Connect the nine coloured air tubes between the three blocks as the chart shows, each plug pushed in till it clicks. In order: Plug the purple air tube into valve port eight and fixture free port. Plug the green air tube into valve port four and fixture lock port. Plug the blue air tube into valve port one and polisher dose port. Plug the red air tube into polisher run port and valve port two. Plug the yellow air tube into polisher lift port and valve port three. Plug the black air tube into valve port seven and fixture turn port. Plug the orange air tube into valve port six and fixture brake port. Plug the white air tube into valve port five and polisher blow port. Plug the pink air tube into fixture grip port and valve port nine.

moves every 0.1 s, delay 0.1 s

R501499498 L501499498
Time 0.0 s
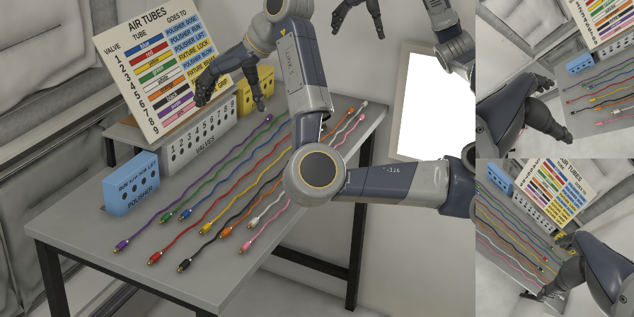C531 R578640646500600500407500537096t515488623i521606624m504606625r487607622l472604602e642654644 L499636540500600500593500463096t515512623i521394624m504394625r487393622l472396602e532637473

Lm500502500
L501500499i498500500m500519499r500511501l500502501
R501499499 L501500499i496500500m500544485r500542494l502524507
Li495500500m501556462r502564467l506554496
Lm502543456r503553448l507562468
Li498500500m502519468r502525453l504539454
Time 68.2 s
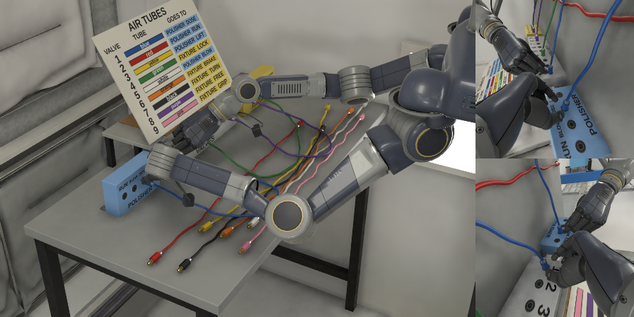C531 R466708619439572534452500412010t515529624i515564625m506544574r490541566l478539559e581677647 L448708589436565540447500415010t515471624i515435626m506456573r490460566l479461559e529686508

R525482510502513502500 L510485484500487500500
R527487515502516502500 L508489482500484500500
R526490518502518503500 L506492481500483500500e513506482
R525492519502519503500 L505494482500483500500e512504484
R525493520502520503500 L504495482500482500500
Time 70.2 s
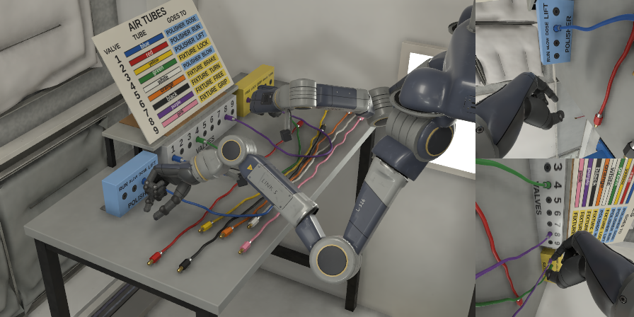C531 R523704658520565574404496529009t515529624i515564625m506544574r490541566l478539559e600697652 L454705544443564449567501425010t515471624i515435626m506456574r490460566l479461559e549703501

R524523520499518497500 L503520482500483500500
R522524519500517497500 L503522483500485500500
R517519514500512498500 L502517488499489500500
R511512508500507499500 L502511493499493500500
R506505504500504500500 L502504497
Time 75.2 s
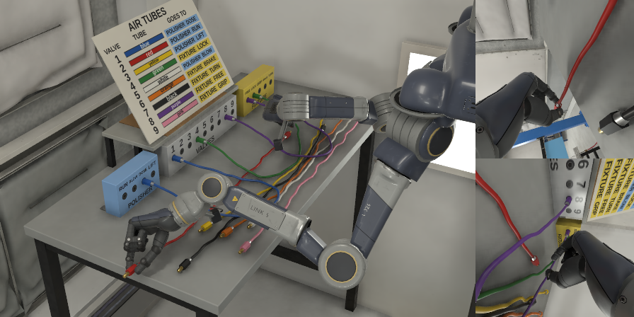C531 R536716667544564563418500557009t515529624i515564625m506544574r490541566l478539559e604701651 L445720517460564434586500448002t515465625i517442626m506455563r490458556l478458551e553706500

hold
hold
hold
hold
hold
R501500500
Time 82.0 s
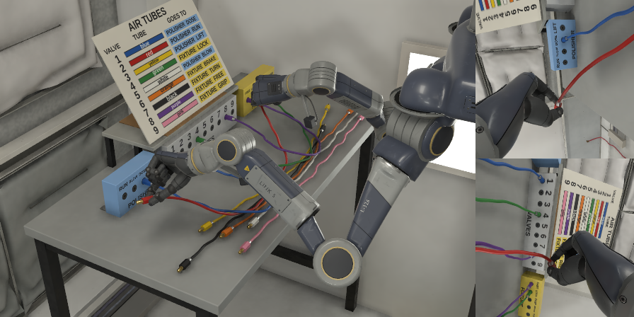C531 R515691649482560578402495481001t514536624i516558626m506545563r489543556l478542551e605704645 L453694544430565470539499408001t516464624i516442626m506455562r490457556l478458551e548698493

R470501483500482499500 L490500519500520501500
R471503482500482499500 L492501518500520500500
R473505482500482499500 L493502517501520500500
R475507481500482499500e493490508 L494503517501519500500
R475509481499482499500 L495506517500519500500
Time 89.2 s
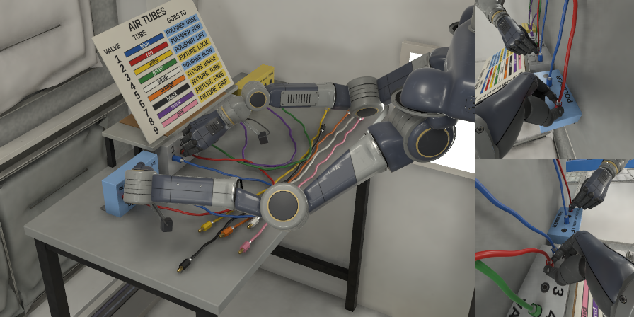C531 R467715626437567539447500415001t522534624i516556625m506545563r489543556l478542551e586686646 L436715575437565543444500417000t518463624i516441626m506455562r490457556l478458551e524680512

R500500501t500498500i500502500
R501500501500499501500t499497500i499504500
R503500500t499497500i499504500
R504501500501499502500t499498499
R504502501502499503500
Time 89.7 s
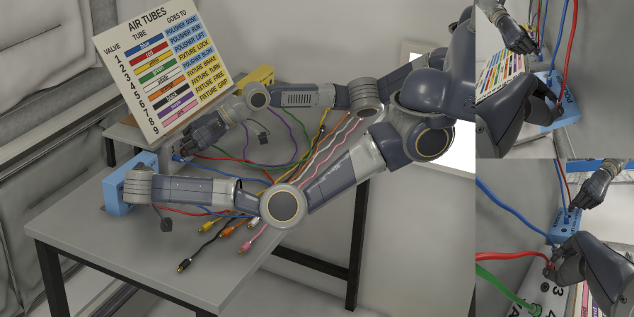C531 R468715627436566538448499414009t521529625i516561625m506545563r489543556l478542551e587687646 L436715575437565543444500417000t518463624i516441626m506455562r490457556l478458551e524680512

R503501501501499502500i500501500
Rt498500500i500501500m500500502r500499502l500499501 Lt502471486
Rt496501500i500502500m500498506r500498506l501498505
Rt496501500m500499504r500499505l500499504
Rt495503500i500496500m500499509r500499508l501499508
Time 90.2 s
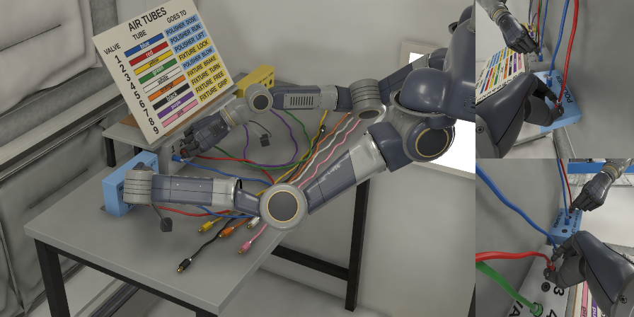C531 R468715627434564539449500414009t519529624i515563625m506544566r490541559l478540553e588688647 L436715575437565543444500417000t518463624i516441626m506455562r490457556l478458551e524680512

Rt497503500i500496500
Rt498503500i500495500l501499504
Rt500498500i501495500
Rt500498500i501495500
hold
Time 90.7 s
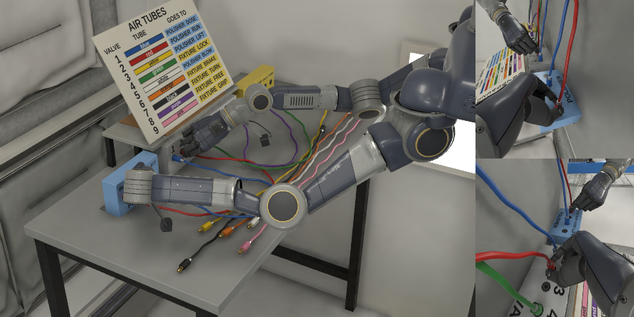C531 R468715627434564539449500414006t515530624i516558626m506543574r490541566l479539560e588688647 L436715575437565543444500417000t518463624i516441626m506455562r490457556l478458551e524680512

Rt501512497i502490496m500500499r500500499l500500499
Rt502523492i504480490m500500497r500500497l500500497
Rt503531488i505472485l501500497
Rm500500497r500500497
Rm500500497r500500497l501501497
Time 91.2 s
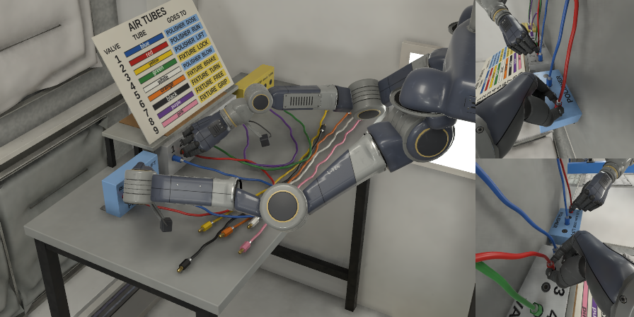C531 R468715627434564539449500414002t516532624i516555625m507544571r490541563l479539557e588688647 L436715575437565543444500417000t518463624i516441626m506455562r490457556l478458551e524680512

Rm500500497
Rm500500497r500500497
Rm500500497r500501497l500500498
R500499500500502499500
R498498500500504499500m500500497r500501497l500501498
R495498502500504499500
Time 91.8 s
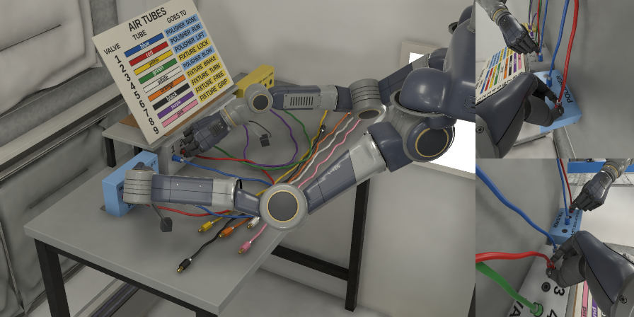C531 R468715627435565539448500414002t515532624i517555625m507544566r490541559l479540553e588688647 L436715575437565543444500417000t518463624i516441626m506455562r490457556l478458551e524680512

R492498505
R490498507m500501498r500501499l500501499
R490498509500500501500
R493498507
hold
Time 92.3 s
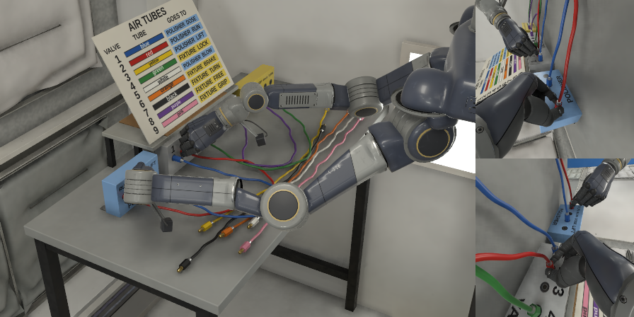C531 R466715627437566541446500416003t517532624i517554625m507545563r490542557l478542551e585685645 L436715575437565543444500417000t518463624i516441626m506455562r490457556l478458551e524680513

R499499503
R504500500
R505500500
hold
R502499500
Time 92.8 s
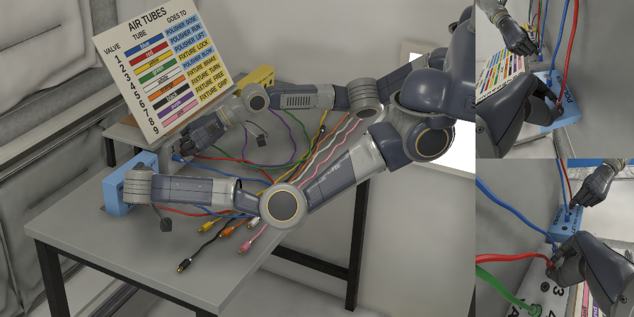C531 R466715627437565541446500416003t516532624i517554625m507545563r490542556l478542551e586687646 L436715575437565543444500417000t519463624i516441626m506455562r490457556l478458551e524680512

R500499501
hold
R500499501t504529488r500501499
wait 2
L501499501
hold
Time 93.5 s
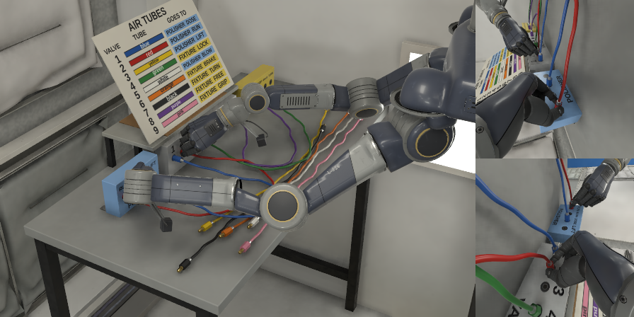C531 R466715627437566541446500416003t516532624i517554625m507545563r490543556l478542551e586686645 L436715575437565543444500417000t519463624i516441626m506455562r490457556l478458551e524680512

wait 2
Rt502518494i502484493 L501499501500500500500t501482493i504520492
Rt500503499i500497499 Lt500497499i500504499
Rt500499500i500501500 Lt500501500i499499500
Rt500498500i500502500 Lt499502500i499498500
Rt500497500i500503500 Lt499503500i499497500
Rt500497500i500503500 Lt499505500i499496499m500500502r500501501l500501501
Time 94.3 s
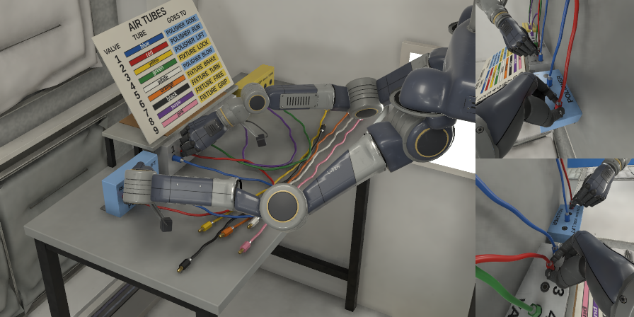C531 R466715627437566541446500416006t516529624i516556625m507545563r490543556l478542551e586686645 L436715575437565543444500417004t519465624i515439626m506455562r490457556l478458551e524680512

Ri500503500 Lt498505500i499496499m500503504r500501502
Rt500501500i500504500m500500502r500499502l500499501 Lt498503500i500498499m500501505r500502506l501502505
Ri499504500m500499505r500498504l501498503 Lt497501500m500501508r500501504l500501504
Ri499504500m500499504r500499503l501498503 Lr500502507l501501506
R502499500t499501500i499504501m500500502l501498503 Li500501500
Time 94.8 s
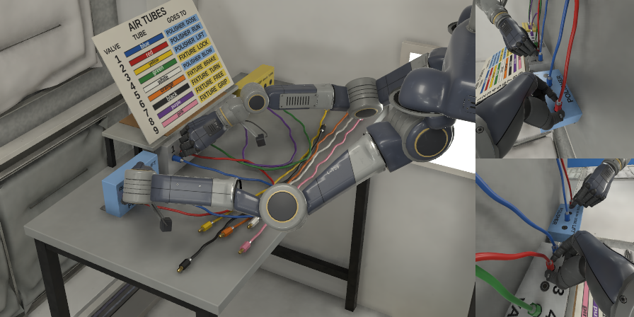C531 R466715628437565541445500416009t516528624i516560625m507544565r490542558l478541552e586686646 L436715575437565543444500417010t516470624i515435625m506456567r490459560l478460555e525680512

R502498500i499504501m500500502r500500502l500500502 L501498500m500500502r500501504l501501504
R504495499l500500502 L503494500m500500502l500500502
R507488497 L506487498m500500502r500500501l500500501
R512482499500501500500m500500502r500500502l500500502 L510481496499498500500m500500502
R519478505499504499500i500499500m499501503 L514478495499495500500
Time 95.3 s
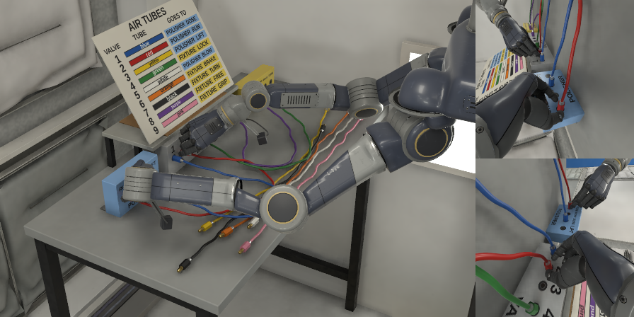C531 R467712627437565541445500416011t515529624i515565626m507544569r490541561l478539556e587687647 L437712574437565542445500417009t515470624i515436625m507457573r490460566l479461559e526681509

R526479514498507497500m499501503r500500502l500500502 L517480495499492499500
R533484524498511495500m500500502r500500502 L518484497499489498500
R537489531498514494500m500500502l501500502 L519488499498485498500
R538491535499515494500m500500502r500500502 L520492499498483498500e516510483
R539494537499516494500m500500502 L520494498498483498500
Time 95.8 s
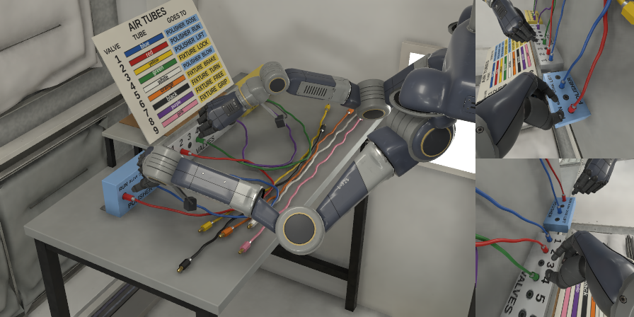C531 R482704635448570548433501426010t515529624i515564626m506544572r490541564l478539558e594691652 L445704571432567529460499408009t515470624i515436625m507457574r490460566l479461559e532687501

R539495537500516495500r500499501 L520495498498484498500
R539496537500516495500 L520496499499484499500
R539497537501516496500r500499501 L519496499499483499500
R540498537501516496500 L519497499498483499500
R540499537502516497500e519508508 L519498499498483500500
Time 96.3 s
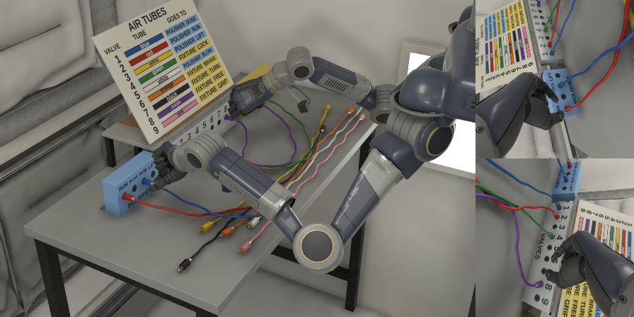C531 R505701655470574560415507448010t515529624i515564626m506544574r490541565l479539559e606698657 L455701569428570504491496400009t515470624i515436625m507457574r490460566l479461559e540692495

R539499538502516498500e520508507 L519499499498483500500
R540500537502516498500 L519499498499483501500
R540501537503516498500 L519500499499483501500
R540503537504516499500 L519502498499483501500
R539504537504515500500 L518503498499483502500
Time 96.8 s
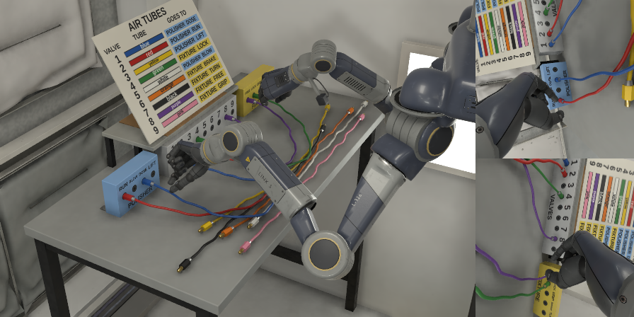C531 R528701674491573568404511476010t515529624i515564626m506544574r490540566l479539559e618704658 L464701567430569480523494403009t515470624i515436625m507457574r490460566l479461559e545698497

R539505537504515501500 L518504498499482502500
R539507536504516502500 L518506498499483502500
R539509535504515503500 L517508498500483502500e506509512
R537511534504514503500 L517511498500484503500
R535514532504514503500 L516514497500485503500
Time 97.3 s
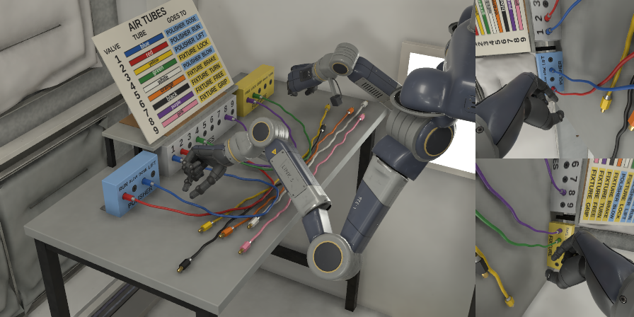C531 R553705695511568573401508507010t515529624i515564626m506544574r490540566l479539559e635713649 L475705564439566456556496417009t515470624i515436625m507457574r490460566l479461559e551706505

R532518528503513504500 L514517497500486502500
R528520525503511504500 L512519498500488502500
R523518521503509503500 L511518498501490502500
R516513515502506502500 L508514498500493502500
R510507508501504502500 L505508499500496501500
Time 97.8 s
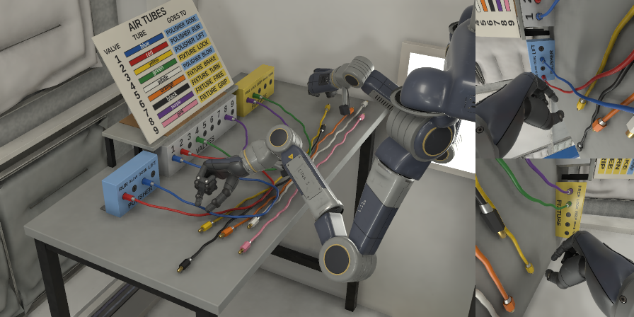C531 R568714708522565573404502527010t515529624i515564626m506544574r490540566l479539559e642718638 L482713562447565445572499431009t515470624i515436625m507457574r490460566l479461559e557711509

R505503503501502501500
hold
hold
hold
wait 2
L500500498
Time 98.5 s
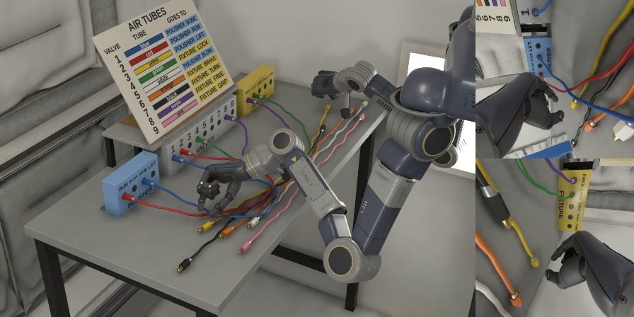C531 R570716710523564573405500531010t515529624i515564626m506544574r490540566l479539559e643719635 L483715562449564443575500433009t515470624i515436625m507457574r490460566l479461559e559712510

hold
R501499499
hold
hold
R500501499 L501502499500503500500
R501503499 L502504499500507500500
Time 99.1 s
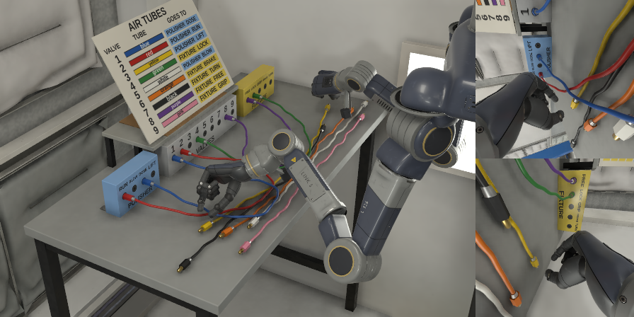C531 R570716710523564573405500531010t515529624i515564626m506544574r490540566l479539559e643719635 L482716562448564444573500432009t515470624i515436625m507457574r490460566l479461559e560712509

R501506499 L503506499500512500500
R501508499 L504509500500516500500e524505487
R501509498 L504509499500517500500
R501510498 L503510499501515500500
R501512499 L502512499501510500500
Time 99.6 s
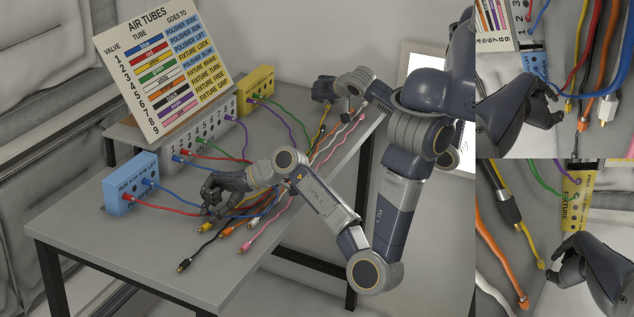C531 R570721710523564573405500531010t515529624i515564626m506544574r490540566l479539559e644719631 L483721562435564459553500415009t515470624i515436625m507457574r490460566l479461559e572715503

R501513500 L502513500500506500500
R501511500 L501511500
R501508500 L501508499
L501505499
R501501499
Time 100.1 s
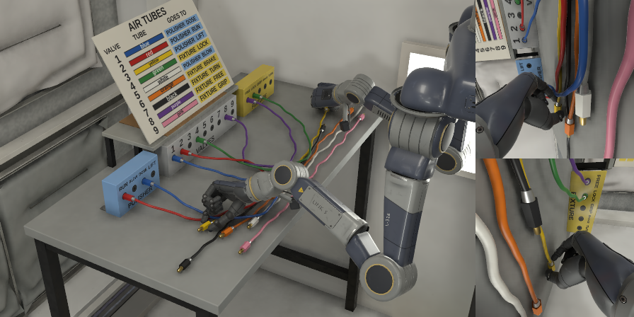C531 R570726710523564573405500531010t515529624i515564626m506544574r490540566l479539559e644720628 L483726562433564463548500412010t515470624i515435625m507457574r490460566l479461559e576715502

hold
L501501500
Li500502500
Rt501503501i501495500 Lt501497500i501504500
Rt501504500i501494500 Lt501496500i501505500
Rt501505500i501494500 L501500499i501506500
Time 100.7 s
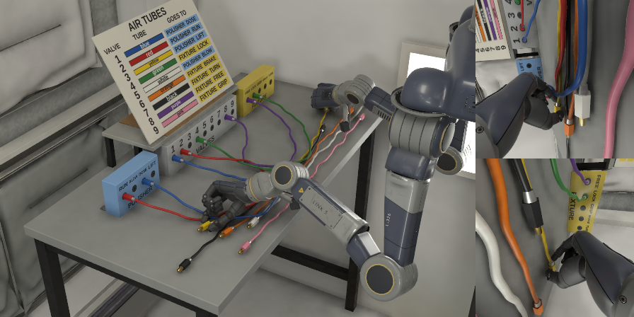C531 R570726710523564573405500531009t515530625i515563626m506544574r490540566l479539559e644720628 L483726563433564463548500412009t515469624i515435626m507457574r490460566l479461559e576715502

Rt500506500i501493500 Lt500496500i501507500
Ri501492500 Lt500496500i500502499
Rt500501500i501494499 Lt500497499i501507498
Rt501509497i502489496m500500499r500500499l500500499 Lt501492498i502513497m500500498r500500499l500500499
Rt503518493i504481491m500500497r500500497l500500497 Li502514497m500500497r500500497l500500497
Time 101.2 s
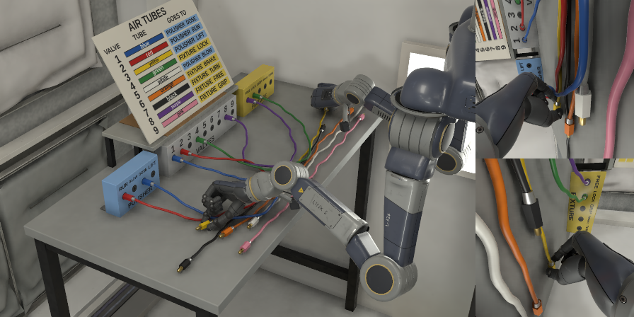C531 R570726709523564573405500530003t514532625i516557627m506544574r490540566l479539559e644720628 L483726562433564463548500412003t515465624i515438626m507457574r490460566l479461559e576715502

Rt504525490i505477489 Lt501491497i502514496m500500497
Rt503523491i504477489m500500497r500500497 Lt501490497i502514495m500500497r500500497
Rt502523491i504475489m500500497r500500497l501501498 Lt501488496i503515495m500500497r500499498l501499498
Rt503523491m500500497l501501498 Lt501487496i503516495m500500497r500499498l501499498
Rm500500497r500500497l501501498 Lt501486495i503517494m500500497r500499498
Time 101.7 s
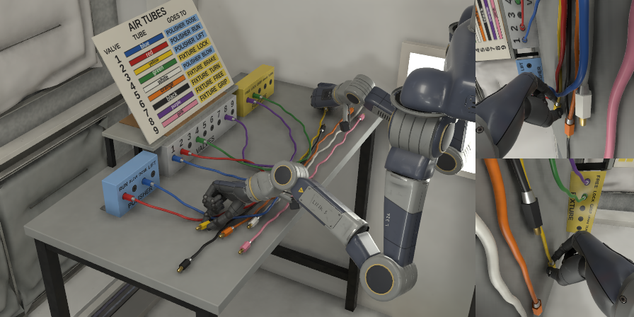C531 R570726710523564573405499530001t515535624i516558626m506544569r491540562l479540556e644720628 L483726562433564463548500412001t515465624i516440626m507456569r490460562l479460556e576715502

Rm500500497r500500497l500500498 Lt501485495i503518494m500500497r499499498l500499498
Lt501484495i503519493r499499498
R501499500m500500497r499501497l500500498 L502498499t502483494i504520492m500499498r499499498l500499498
R501495499 L501494499t502482494i504521492r500499498
R501490499 L501490499t502481493i504523491m500499498r500499498
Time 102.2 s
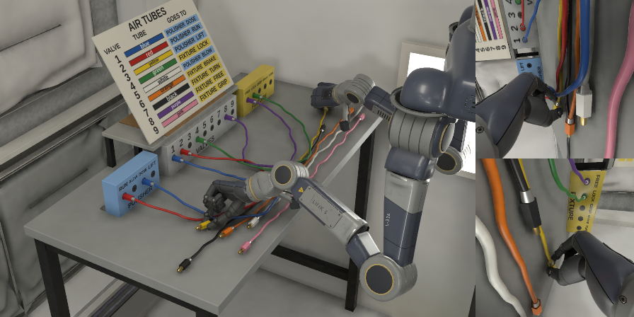C531 R570725710523564573405500531001t515535624i517558626m507544565r490541558l479540553e644720628 L483725562433564463548500412001t515464624i517440626m507456566r490458559l478459553e576715502

R502487500t503516495i502481493m500501498r500501499l500501499e500498511 L502488499t502480492i503524490l500500499
R502491500t502510497i500487496l500501499 L502491499t502479491i502525489m500500498r500499498l500500499
Rr500501499 Lt502481493i503521492l500500499
Rt502511497r500501499l500501499 Lt501488496i502514495l500500499
Rr500502499 Lt501490497i501512496m500500499
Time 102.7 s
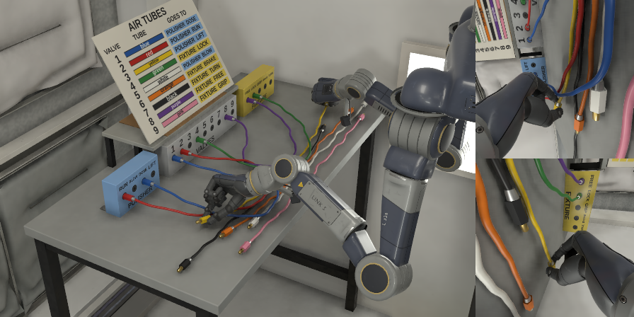C531 R571722710523564573405500530002t516534624i516558626m507545563r490542556l478541551e644719631 L483721562433564463548500412001t515465624i516441626m507455563r490457556l478458552e574714501

hold
hold
R501494499 L501494500
R503488499t502515495i503485494 L503488500t501486496i503515495
R508478500t501516495i503484494 L508479500t501485495i503516494
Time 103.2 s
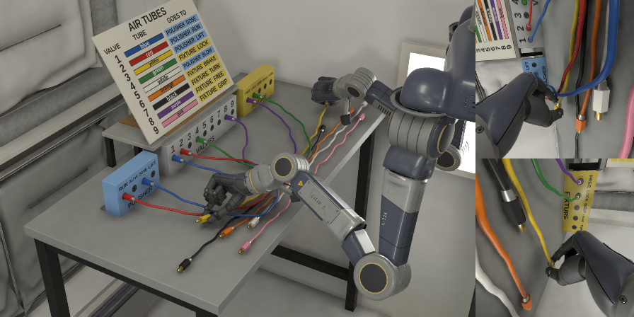C531 R571719709523564573405500531002t516534625i516557626m507545563r490543556l478542551e644719632 L484719562433564463548500412002t515466624i516441626m507455563r490457556l478458551e572714501

R514470500500501500500 L515471500
R525470500500504500500t501518494i502483493 L527470501500501500500
R535475500500508500500 L537475501500502500500
R539483500500511500500t502521492i504480492 L542483501500502500500t501483494i502517493e518504501
R536489499500513500500t502524491i505477490 L540489502500503500500t502480493i503520492
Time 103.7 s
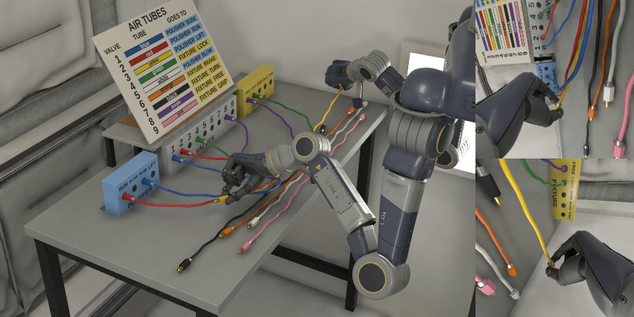C531 R583706709529564571407499538002t516534625i516557626m507545563r490543556l478542551e644719634 L497706563432564465546500411002t515466624i517442626m507455563r490457556l478458551e573714502

R517491496500509499500t501522492i503479491 L524491505500505500500t502477491i504523490
R494490492500502499500t502523491i501476489 L505491509500506500500t502474489i504526488
R472488488500495500500t503521492i503478491 L487489513499508499500t502476490i503524489
R458486486500490500500t505514495i497483493 L475487515500509499500t502484495i503516495r500499499l500499499
R453486483500486500500t507515495i502484494e483488535 L470487516500510500500i501517494
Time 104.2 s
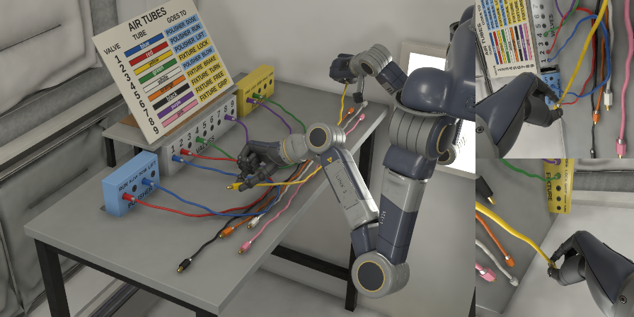C531 R582701705532564570409500542001t513535624i515557626m507545563r490543556l478542551e643718637 L501701568429564472535499406001t514465624i517442626m507455563r490457556l478458551e572714503

R453488480500485500500t505515495 L470488515500510500500t503481493i502520492
R454490477500485500500t502517494i503483493 L472489514501511500500t503477491i503523490l501500500
R454492476499484500500t501520493i503479492 L474491514501511501500t504474489i505525488
R455494475499483500500t502523491i504477490 L475493513501512501500t505471487i506528486
R456495474500483501500t503526489i505474488 L476495512501512500500t505468485i505530484
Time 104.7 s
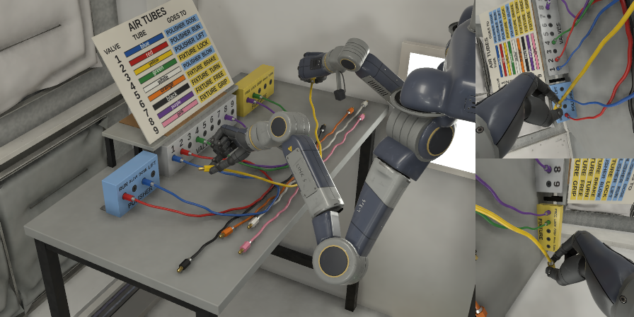C531 R554695695512564576401501515002t516534624i516557626m507545563r490543556l478542551e632711653 L485695578425564487516499401001t514465624i517443626m507455563r490456555l478458550e551705500

R457496471500483501500t503529487i506471486 L477496511500512500500
R459497469500482501500t503531486i506469484 L479497510500513501500e484482493
R460497468500481501500 L481497509501513501500t505469486
R461498467500481500500 L483498508501513500500
R462499466500481500500 L484499508500513500500
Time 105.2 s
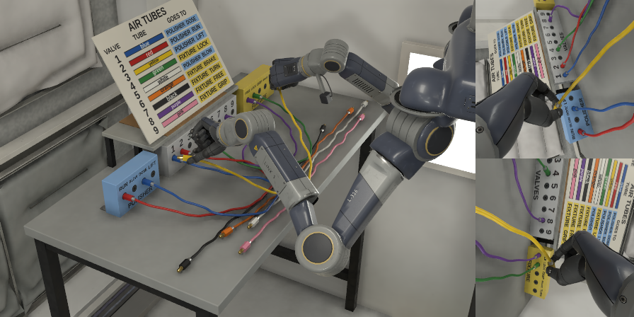C531 R529693680486564575402500481001t516535624i516557626m507545563r490543556l478542551e622706657 L473694585424564506492500400001t514465624i516443626m507455563r490456555l478458550e542695497

R463500466499481501500e484489506 L485500507500513500500
R465502465499481501500 L487502507501513500500
R466503464500481501500 L488503507501514500500
R467504463500481501500 L489504506500514500500t505472488i505527487
R468506463500481501500 L489505505500513500500t504476490i504523489
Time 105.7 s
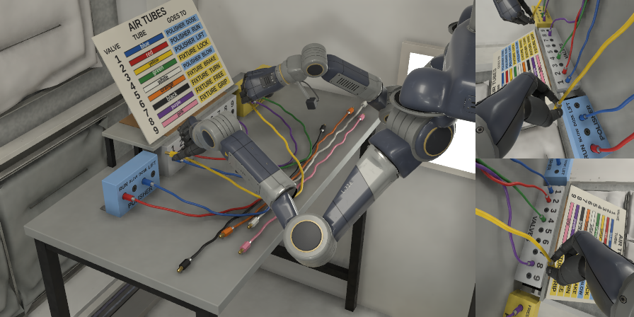C531 R504695658459564564416501445001t516535624i516557626m507545563r490543556l478542551e610698660 L464695591429565526465500406001t514465624i516443626m507455563r490456555l478458550e535688498

R468509464499481501500 L490508505500513501500t504483494i503516494
R469511465499481500500 L491511505500513501500t503485495i501514495
R471514467500482500500 L492514505501512500500
R474518470500484501500 L492517505501511500500t503484495
R477522474500486501500 L493521504500510500500e493497512
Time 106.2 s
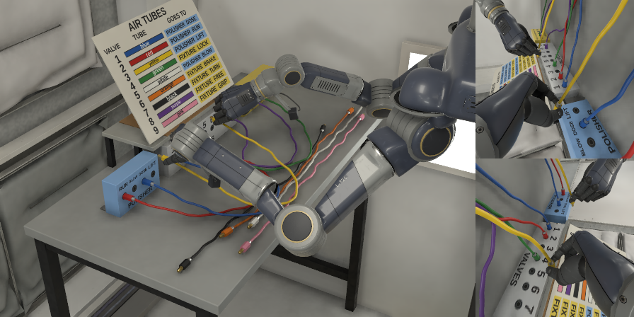C531 R487701641441565549437501423001t516535624i516557626m507545563r490543556l478542551e602694658 L459701594436564542446501416002t515466624i516442626m507455563r490456555l478458550e532687503

R480523478500488501500 L494522504499508501500
R485523484499491501500 L495522503499506501500
R491521491499494501500 L497521503500504500500
R496515497t503528488i505471486 L499515502
R500510500t502520492i503479491m500500499 L501509501
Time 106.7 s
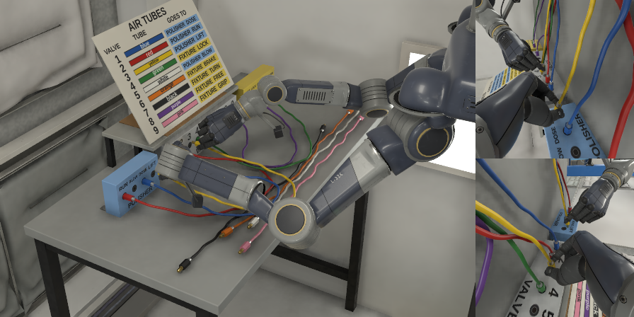C531 R477713632433564538451500413001t516535624i516557626m507545563r490543556l478542551e596691654 L456714596441564549436500423002t515466625i516442626m507455563r490456555l478458550e530687509

Rt501515495i502484494
R502501500t502515495 L501500500
Rt505514496i496483493
Ri501484494m500500501
hold
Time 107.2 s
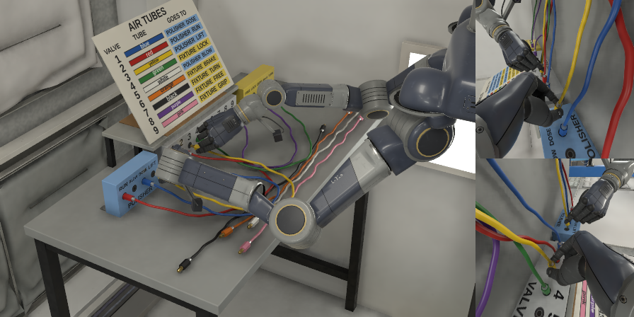C531 R477715632433564537451500413002t515534625i516557626m507545562r490543556l478542551e596692654 L456715596441564549436500423002t515466625i516442626m507455563r490456555l478458550e530688510

hold
L502498501
R502499501 L503498501
hold
Rt502517494
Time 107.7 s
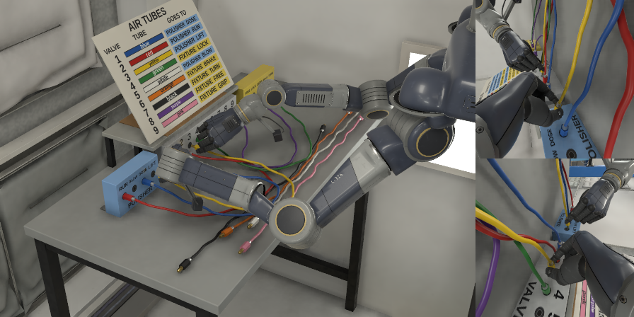C531 R477715632433564537451500413002t516533625i516557626m507545563r490543556l478542551e596692654 L456715596441564549436500423002t515466625i516442626m507455563r490456555l478458550e530688510

hold
hold
hold
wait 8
Lt501484495i503515494
L501499501
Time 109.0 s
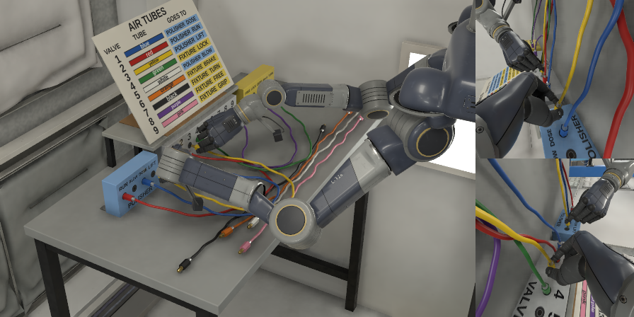C531 R477715632433564537451500413002t516534625i516557626m507545563r490543556l478542551e596692654 L456715596441564549436500423002t515466625i516442626m507455563r490456555l478458550e530688510

R501499501500500499500 L500498502498498497500
R500498502499500497500 L500498502496497495500
R500498502498500497500 L500498502495497494500
R500499502499500497500 L499498502496497495500
R499499502 L499498502498498497500
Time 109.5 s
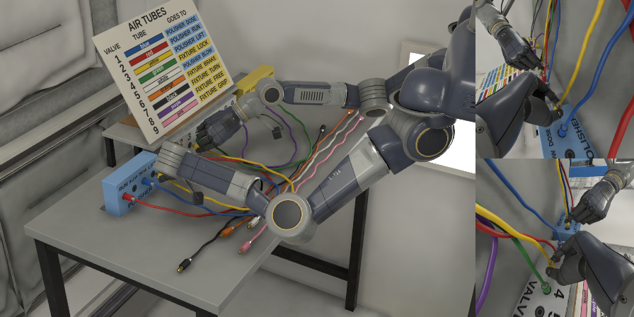C531 R476715633435567536451500413002t516534625i516557626m507545563r490543556l478542551e595691654 L456715597444570543439500421002t514466625i517443626m507455563r490456555l478458550e528685511

R498499502 L499498503
R497499503 L497499503
R497499503 L496499503
Lt503482494i502515494
R500499501t501516494 Lt502478492i502518493
